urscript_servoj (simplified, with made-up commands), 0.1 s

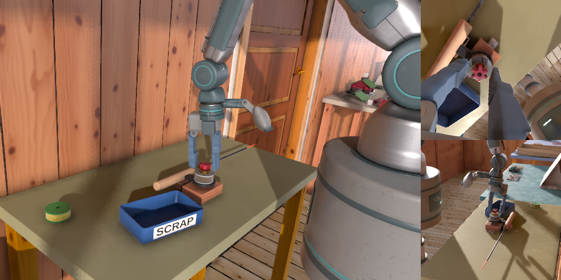R joints -1 43 120 -7 25 -103, 456 -4 94, -13 -6 -99, -92 -36 14, 45. Torso joints 318. Camera 1 755 466, 50 -80 -32, -82 -56 11
servoj([-0.0220, 0.7569, 2.0871, -0.1272, 0.4295, -1.8042])
rq_move(128)
set_torso([0.318])

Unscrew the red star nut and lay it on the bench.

servoj([-0.0099, 0.7578, 2.0824, 0.0253, 0.4412, -1.4879])
